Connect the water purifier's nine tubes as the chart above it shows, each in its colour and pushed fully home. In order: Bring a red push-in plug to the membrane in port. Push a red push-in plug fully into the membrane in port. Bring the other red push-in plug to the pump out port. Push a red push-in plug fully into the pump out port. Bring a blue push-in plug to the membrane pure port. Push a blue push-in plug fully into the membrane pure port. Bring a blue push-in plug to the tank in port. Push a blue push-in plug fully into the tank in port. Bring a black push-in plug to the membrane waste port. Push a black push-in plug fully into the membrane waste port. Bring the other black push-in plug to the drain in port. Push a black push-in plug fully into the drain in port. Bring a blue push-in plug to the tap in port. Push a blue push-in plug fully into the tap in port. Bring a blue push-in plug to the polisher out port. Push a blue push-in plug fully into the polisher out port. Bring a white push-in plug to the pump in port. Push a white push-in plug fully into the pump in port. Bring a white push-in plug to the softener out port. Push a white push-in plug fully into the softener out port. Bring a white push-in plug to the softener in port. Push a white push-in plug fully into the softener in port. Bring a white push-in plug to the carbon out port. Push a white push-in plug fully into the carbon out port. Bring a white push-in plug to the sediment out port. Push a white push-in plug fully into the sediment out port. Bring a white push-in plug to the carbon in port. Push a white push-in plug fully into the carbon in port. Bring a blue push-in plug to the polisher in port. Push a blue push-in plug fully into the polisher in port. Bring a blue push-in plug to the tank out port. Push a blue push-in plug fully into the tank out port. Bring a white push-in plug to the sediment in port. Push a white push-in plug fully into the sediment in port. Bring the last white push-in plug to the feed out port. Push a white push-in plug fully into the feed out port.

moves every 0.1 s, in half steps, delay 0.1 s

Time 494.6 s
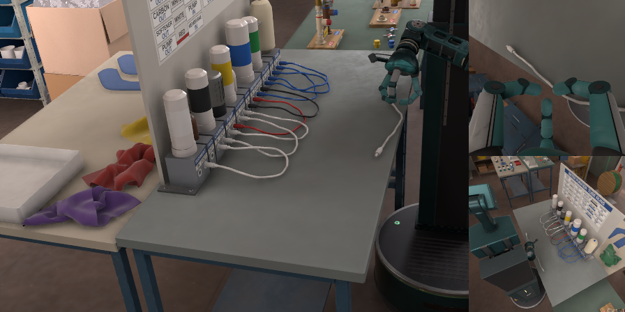C530 R596700636471582451542557571022t500481637i517510636m484509636e670673636

B558499495
B551500496
R501500503 B541500498
B529500499
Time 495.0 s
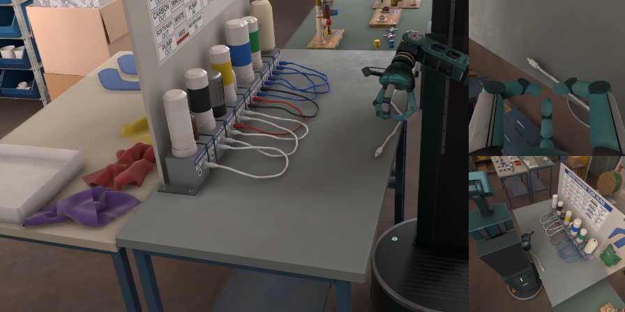C530 R587701613470582451543557570022t500481637i517510636m484509636e662673612

B515500498
hold
hold
hold
